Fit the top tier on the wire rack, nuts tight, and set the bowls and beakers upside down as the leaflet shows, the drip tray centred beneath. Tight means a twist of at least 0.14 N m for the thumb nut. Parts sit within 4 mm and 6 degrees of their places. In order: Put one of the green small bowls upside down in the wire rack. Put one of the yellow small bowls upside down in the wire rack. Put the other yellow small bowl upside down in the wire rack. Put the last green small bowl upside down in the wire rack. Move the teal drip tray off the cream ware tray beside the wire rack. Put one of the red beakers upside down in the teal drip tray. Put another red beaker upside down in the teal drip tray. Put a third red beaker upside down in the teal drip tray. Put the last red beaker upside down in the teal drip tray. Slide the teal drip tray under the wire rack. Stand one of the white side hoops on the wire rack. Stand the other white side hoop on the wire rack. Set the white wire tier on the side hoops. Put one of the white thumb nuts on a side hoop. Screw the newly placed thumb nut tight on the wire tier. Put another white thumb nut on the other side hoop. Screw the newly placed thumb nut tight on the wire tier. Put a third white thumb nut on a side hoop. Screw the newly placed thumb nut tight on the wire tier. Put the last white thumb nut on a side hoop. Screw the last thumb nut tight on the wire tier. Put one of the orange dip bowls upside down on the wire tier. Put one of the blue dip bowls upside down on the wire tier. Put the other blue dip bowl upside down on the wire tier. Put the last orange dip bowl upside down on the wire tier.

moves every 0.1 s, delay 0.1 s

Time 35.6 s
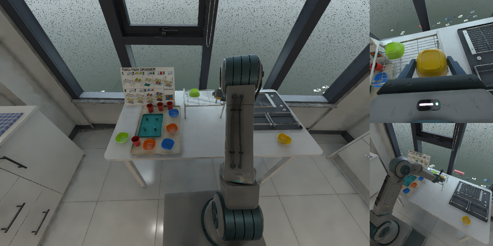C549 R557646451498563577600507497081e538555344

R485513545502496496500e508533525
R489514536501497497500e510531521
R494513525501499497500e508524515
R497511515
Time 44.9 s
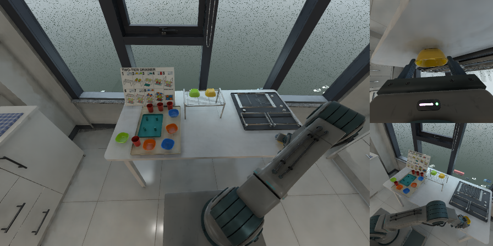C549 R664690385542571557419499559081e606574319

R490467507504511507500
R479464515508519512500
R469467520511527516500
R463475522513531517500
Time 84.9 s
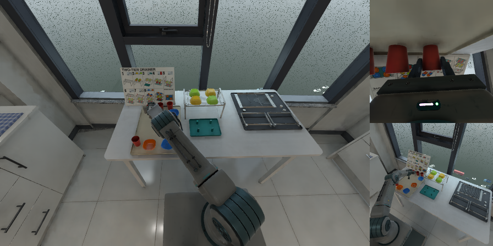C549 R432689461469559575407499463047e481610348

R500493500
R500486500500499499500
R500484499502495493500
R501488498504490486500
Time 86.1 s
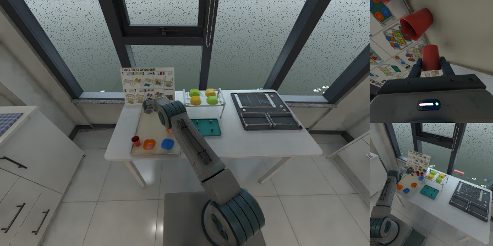C549 R431682456475566571481569430047e490600352

R501500493508476469500
R501499493509476469500
R501500493509476469500
R502502493510477469500
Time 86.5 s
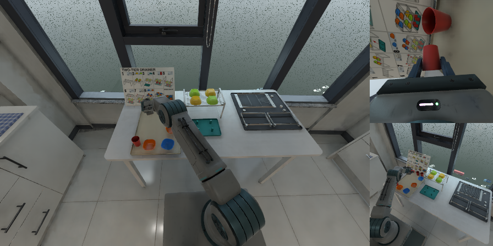C549 R432682453481566572545571446047e489597351

R503502493511478468500
R502502493511479468500
R503503494512481467500e486501490
R505505494513482467500e483503488
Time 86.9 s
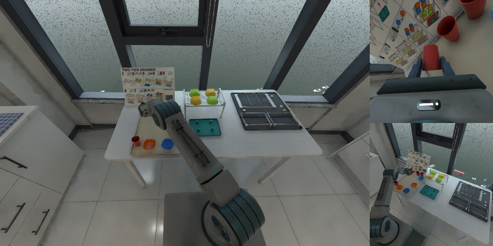C549 R433683450489561579586546477047e483596347

R505506495513484468500
R504506495512486470500
R504508497510489475500
R504508498508493481500
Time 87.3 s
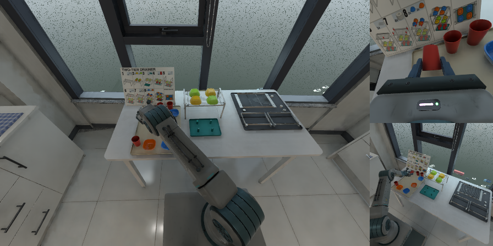C549 R435686448495552586599512499047e475600342

R502508499505496489500
R501509499502498495500
R501508499
R500508496499500499500
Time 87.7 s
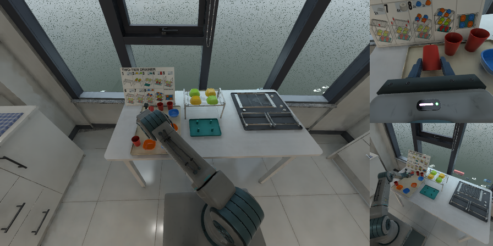C549 R436690448497548588600501503047e473604341

R500507493496500499500
R500505490494500500500
R501505489493500500500
R501506489493500500500
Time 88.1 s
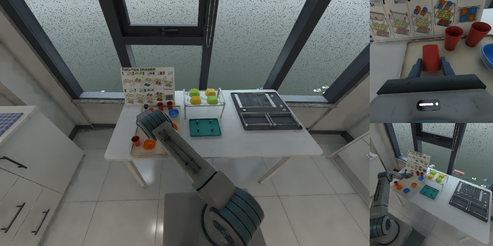C549 R436691444497554584600500503047e473602341

R501507490493500500500
R500507490493500500500
R500508491493500500500
R500508492493500500500
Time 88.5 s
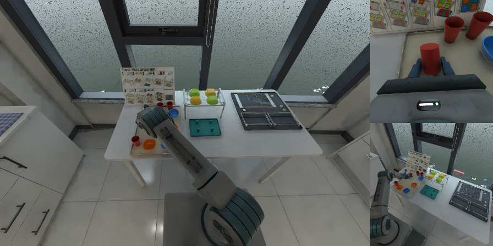C549 R436694440497563578600501503048e475599342

R501505495
R500502497
R499501499
R500501500
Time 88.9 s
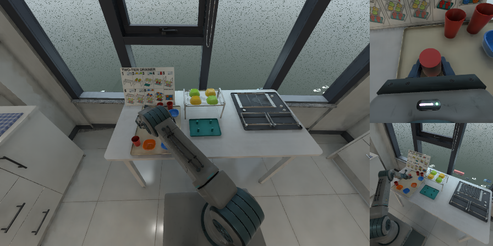C549 R435695439497564577600501503047e476599342

R501499501
R501493501
R503484500
R515477496499500500500
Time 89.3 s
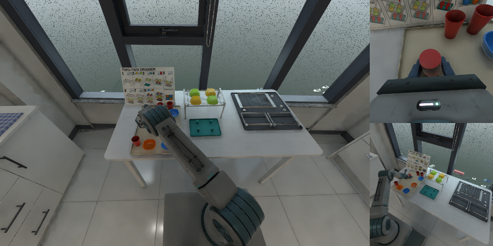C549 R436692439497564576600501503047e476596342

R530475493498500500500
R545477489497500500500
R555480485496500500500e525454498
R562483483496502500500e534457502
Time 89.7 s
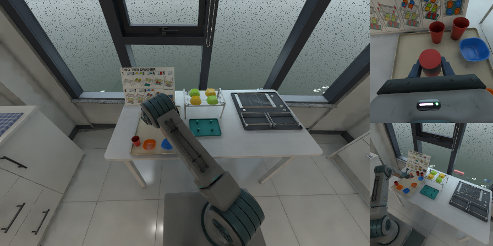C549 R453683434497568574600501503047e483578340

R565486484497503500500
R565491485498505499500
R566493487499508499500
R567496489501511499500
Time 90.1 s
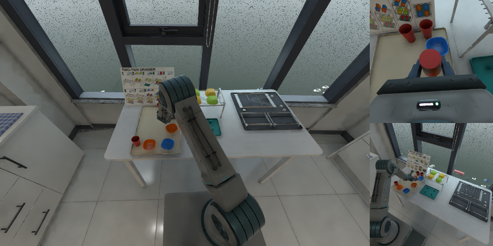C549 R485678427505570572600500493047e499565342

R568498492503514499500
R568502496504515499500
R566504499505516499500
R559508503505514499500
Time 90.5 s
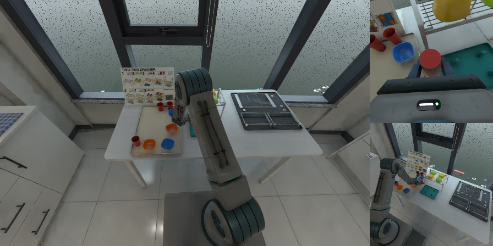C549 R513679425521565573596500472047e510562345

R548510506504511499500
R533510507503508499500
R520508505502505499500
R509505502
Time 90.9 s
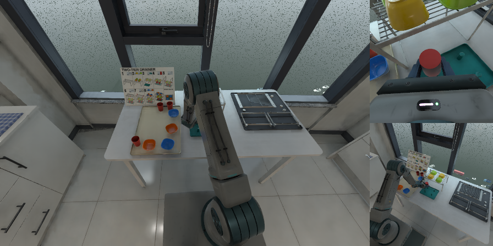C549 R525683428529562573593500462047e514567349

R503502501500501500500
hold
R500500500
hold
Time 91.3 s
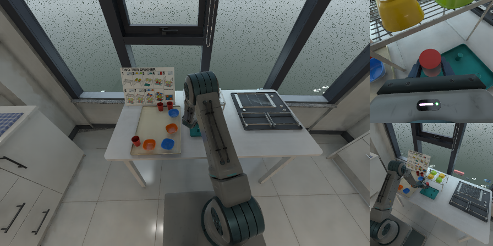C549 R526683428530562573592501462047e515568350

hold
R500506500
R500512500
R500518501
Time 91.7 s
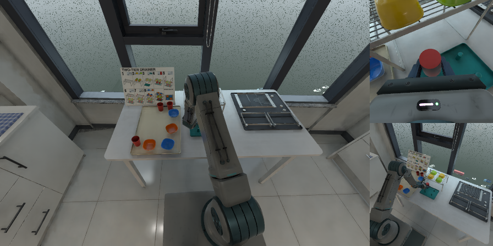C549 R526687428530562573592500462047e515570351

R500520501
R500518500
R500514499
R500510500
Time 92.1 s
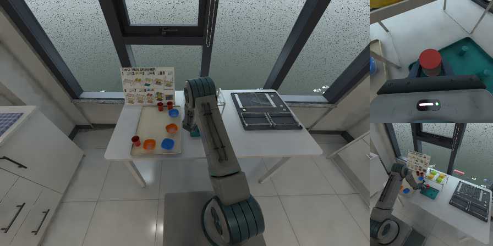C549 R526693428530562573592500462047e514576354

R500508500
R500505500
hold
hold
